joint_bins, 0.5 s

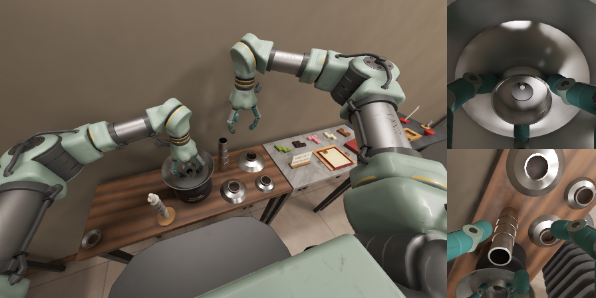R joints 104 40 -95 92 -117 115 14, 530 -230 253, 0 0 -100, -100 0 0, 68, tips 0 -42 147, 36 21 147, -36 21 147. L joints 84 13 -86 95 -133 115 44, 474 -3 138, -1 0 -100, 100 -1 -1, 56, tips 0 37 146, 31 -18 146, -31 -18 146. Torso joints 391. Base. Camera 104 -26 607, 66 -21 -72, -30 -95 0

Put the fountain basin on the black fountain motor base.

128 128 128 128 128 128 128 123 128 128 128 128 128 128 128 128 128 116 128 123 126 121 118 132 74 128 128 128 128 128 128 128 128 128 128 128 128 128
